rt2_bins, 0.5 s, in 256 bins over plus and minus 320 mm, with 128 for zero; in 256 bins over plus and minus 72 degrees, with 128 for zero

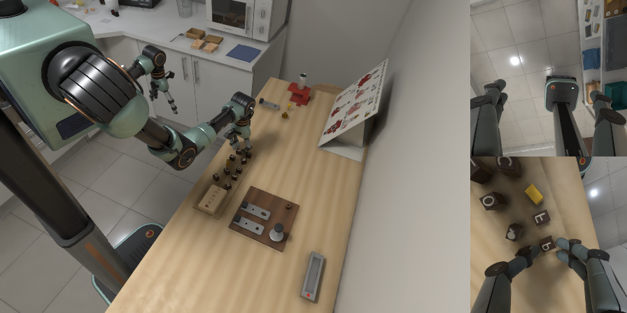R 530 -220 938, 0 0 -100, 10 99 0, 25, tips 0 -22 146, 12 20 147, -12 20 147. L 474 186 989, 0 0 -100, 0 -100 0, 126, tips 0 75 145, 12 -74 147, -12 -74 147. Base. Camera -91 -688 1789, 51 40 -76, 65 -76 3

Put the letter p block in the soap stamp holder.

0 128 128 127 128 128 128 255 128 131 127 128 125 127 128 125 127 128 128 128 128 128 128 0 128 128 128 128 128 128 128 128 128 128 128 128
